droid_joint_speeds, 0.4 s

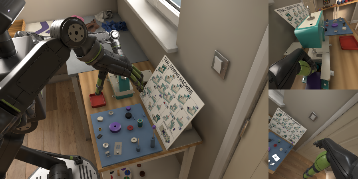R joints 8 118 33 111 -67 83 -146, 360 -335 511, 0 0 -100, 100 0 0, 96, tips 15 -12 123, 21 106 124, 4 106 125, -13 107 122, -28 104 102. L joints 53 44 -42 43 99 -89 -66, 503 371 69, -30 -16 -94, -50 86 1, 0, tips 12 -39 125, 17 -49 125, 6 -44 74, -10 -40 66, -21 -39 59. Torso joints 422. Base. Camera 260 -835 930, 22 73 -64, 96 -30 -1

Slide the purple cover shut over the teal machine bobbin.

[0.00, 0.00, 0.00, 0.00, 0.00, 0.00, 0.00, 0.00, 0.000, 0.000, 0.000, 0.000, 0.000, 0.000, 0.000, 0.000, 0.000, 0.000, 0.000, 0.000, 0.000, 0.000, 0.000, 0.00, 0.06, 0.02, 0.11, 0.02, -0.04, 0.07, 1.00, 0.000, 0.000, 0.000, 0.000, 0.000, 0.000, 0.000, 0.000, 0.000, 0.000, 0.000, 0.000, 0.000, 0.000, 0.000, 0.000, 0.000, 0.000, 0.000]
